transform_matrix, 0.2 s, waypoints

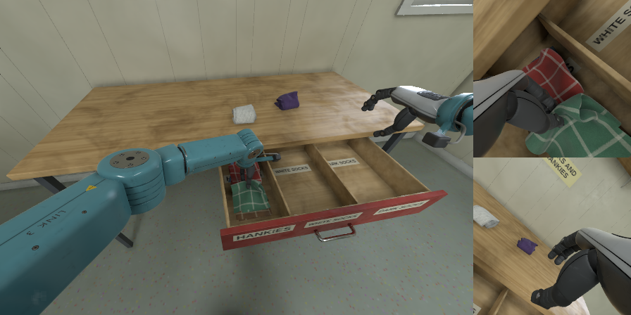R 596 -360 982, 49 8 -87, 85 15 50, 59, tips 15 10 124, 21 84 125, 4 84 125. L 598 -43 700, -36 -7 -93, -92 -16 36, 0, tips 14 -38 125, 22 -52 126, 3 -53 126. Base. Head 0 45. Camera 211 0 1227, 71 0 -71, 0 -100 0
right matrix: -0.170 0.853 0.494 0.596 0.985 0.149 0.083 -0.360 -0.003 0.501 -0.865 0.982; gripper: 0.059; thumb: 0.015 0.010 0.124; index: 0.021 0.084 0.125; middle: 0.004 0.084 0.125
left matrix: 0.171 -0.918 -0.358 0.598 -0.985 -0.158 -0.067 -0.043 0.005 0.364 -0.931 0.700; gripper: 0.000; thumb: 0.014 -0.038 0.125; index: 0.022 -0.052 0.126; middle: 0.003 -0.053 0.126
base: 0.000 0.000 0.000
head: -0.002 0.784

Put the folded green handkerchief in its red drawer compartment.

right gripper: 0.060; thumb: 0.015 0.009 0.124; index: 0.021 0.085 0.125; middle: 0.004 0.085 0.125
left matrix: 0.171 -0.919 -0.356 0.599 -0.985 -0.158 -0.065 -0.043 0.004 0.362 -0.932 0.700; thumb: 0.021 -0.078 0.103; index: 0.018 -0.025 0.112; middle: 0.005 -0.038 0.118
